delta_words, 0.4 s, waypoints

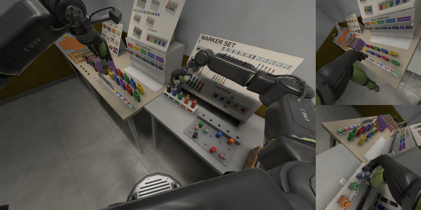R 111 410 508, 1 100 -1, -83 1 56, 13, tips 15 32 124, 24 60 125, 6 60 125, -10 41 57, -22 41 52. L -212 222 420, 0 100 0, 22 0 -98, 96, tips 15 12 123, 21 -106 124, 4 -106 125, -13 -107 122, -28 -104 102. Base. Camera 523, 0 75 66, 100 0 0

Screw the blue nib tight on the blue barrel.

R left 1 down 1 near 1 cw 39 close 13t501514496i499494498m500492497r499501499l500500499 L right 0 B500500500
